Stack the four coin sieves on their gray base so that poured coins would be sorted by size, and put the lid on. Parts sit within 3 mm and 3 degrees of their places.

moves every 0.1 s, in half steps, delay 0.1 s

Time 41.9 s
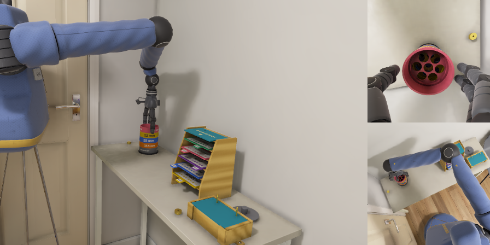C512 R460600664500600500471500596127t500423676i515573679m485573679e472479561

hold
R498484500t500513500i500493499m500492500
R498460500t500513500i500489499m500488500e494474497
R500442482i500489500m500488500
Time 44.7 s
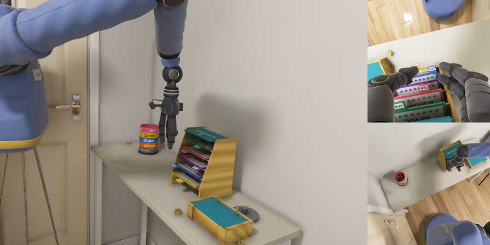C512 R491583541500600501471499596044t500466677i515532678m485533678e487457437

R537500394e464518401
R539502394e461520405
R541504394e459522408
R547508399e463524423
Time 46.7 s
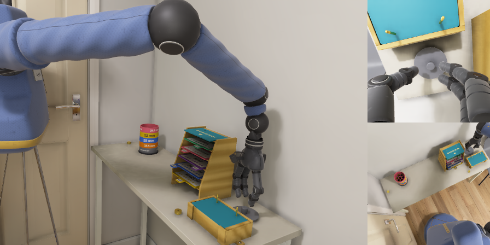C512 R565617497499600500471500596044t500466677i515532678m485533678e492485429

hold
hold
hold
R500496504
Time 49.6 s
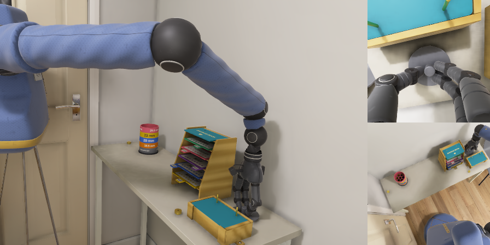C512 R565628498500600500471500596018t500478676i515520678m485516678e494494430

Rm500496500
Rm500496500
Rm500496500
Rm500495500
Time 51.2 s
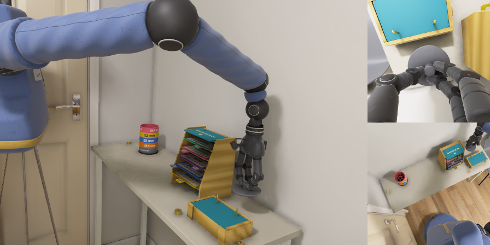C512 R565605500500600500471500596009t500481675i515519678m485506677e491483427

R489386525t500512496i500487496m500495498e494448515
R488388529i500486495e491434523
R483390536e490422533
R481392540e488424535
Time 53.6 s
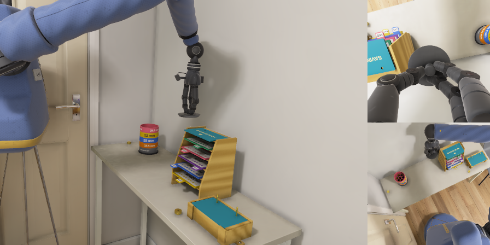C512 R511560597500600500471500596008t500482676i515519678m485505676e488445491

R436510595e492514584
R434514595e488514585
R434516593e488518585
R432520590e488524585
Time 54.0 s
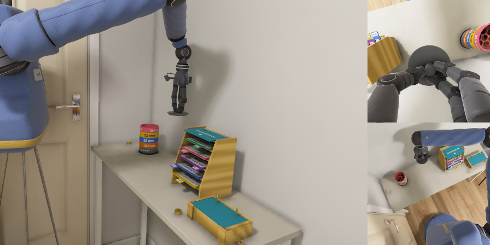C512 R498563616499600500471500596008t500482676i515519678m485505677e486447509

R433524588e484524585
R431528586
R433530586
R431530586
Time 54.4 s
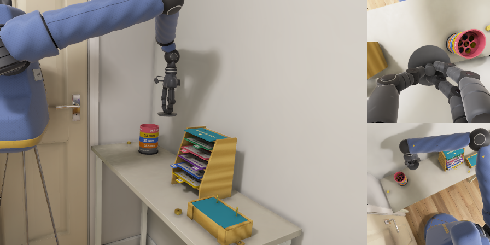C512 R484568635499600499471500596008t500482676i515519678m485505677e482451527

R429532584
R429534584e467532585
R436536579e464528582
R439536571e467534574
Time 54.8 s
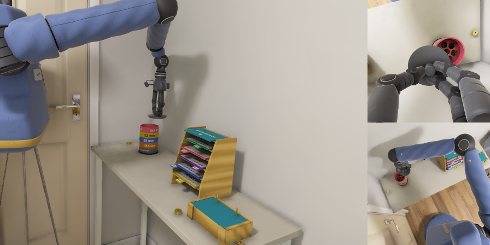C512 R471575650499600499471500596008t500482676i515519678m485505677e476458545

R451532556502500498500
R465530542
R479522524
R489510509
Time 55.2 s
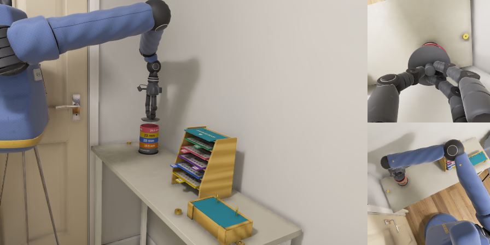C512 R461583663500600500471500596008t500482676i515519678m485505677e469464558

hold
Ri500484494m500497499
hold
hold
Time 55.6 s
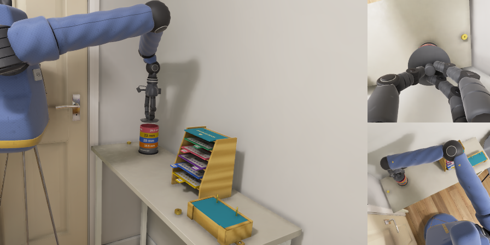C512 R460584664500600500471500596008t500482676i515519678m485505677e469465559

hold
R499498496
hold
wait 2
R500512500500500502500
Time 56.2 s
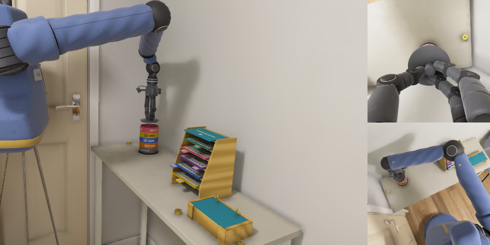C512 R460584664500600500471500596008t500482676i515519678m485505677e469465559

R502526500500500504500
R502530500500500504500
R500522500
R496516498
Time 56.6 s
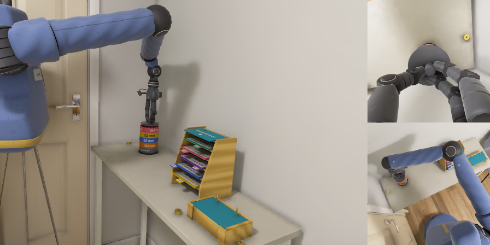C512 R461589664497600500471499596008t500482676i515519678m485505677e470469559

R496510498
R498506500
R498504500
hold
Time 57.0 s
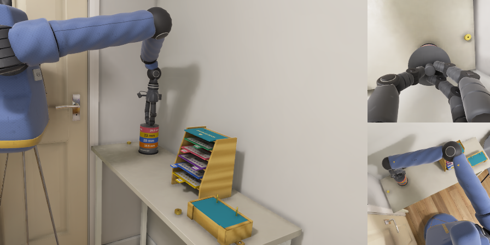C512 R461592664498600500471499596008t500482676i515519678m485505677e471471560

hold
hold
R498500500t500506498i500492497m500499500
R498502500t500499500i500499500m500499500
Rt500499500i500501500m500502500
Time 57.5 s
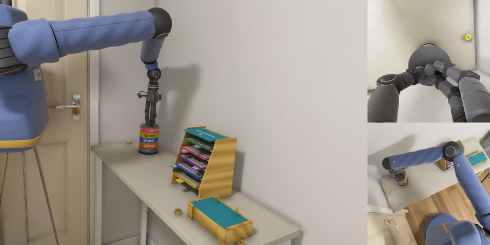C512 R460592664498600500471499596008t500481676i515519678m485505677e471471560

Rt500498500i500503500m500503500
Rt500497500i500504500m500505500
R498496498t500491500i500508500m500514501
R498476498t500480501i500518500m500530501e496484498
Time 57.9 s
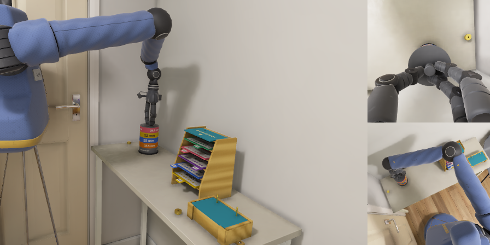C512 R461592664498600500471499596014t500479676i515523678m485509677e471472560

R496450498t500475500i500521500m500523501e495468493
R493424493t500486500i500512500m500521500e494456487
R485414488t500496500i500504500e494450481
R478412479m500506500
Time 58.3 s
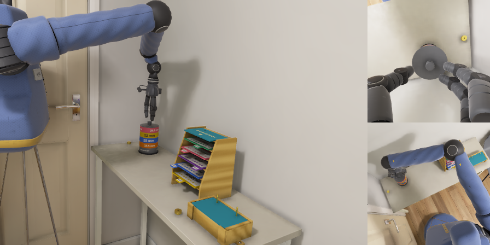C512 R460581663498600500471499596061t500456676i515541678m485537678e470465558

R475418475
R473438473t500501500
R475456475e494460479
R482478486e491470491
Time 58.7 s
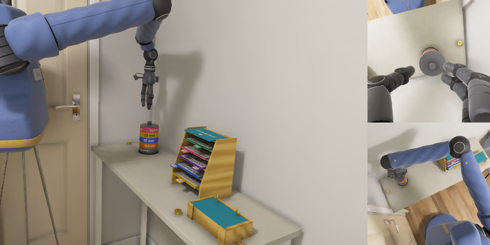C512 R455567658498600500471499596060t500458676i515541678m485540678e470455552

R493490495
hold
hold
hold
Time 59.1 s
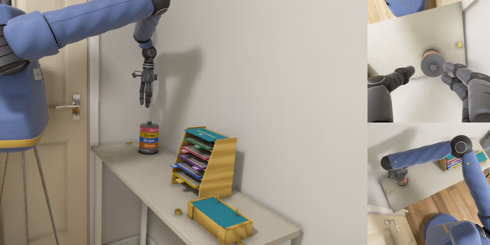C512 R454565657498600500471499596060t500458676i515541678m485540678e469451551

hold
hold
hold
hold
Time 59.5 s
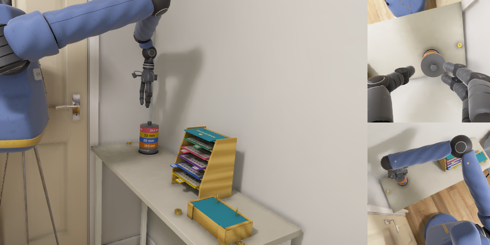C512 R454565656498600500471499596060t500458676i515541678m485540678e469451551

hold
hold
hold
hold
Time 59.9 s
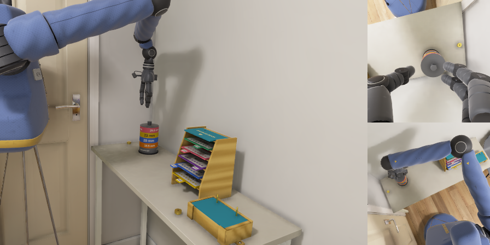C512 R454565657498600500471499596060t500458676i515541678m485540678e469451551

done
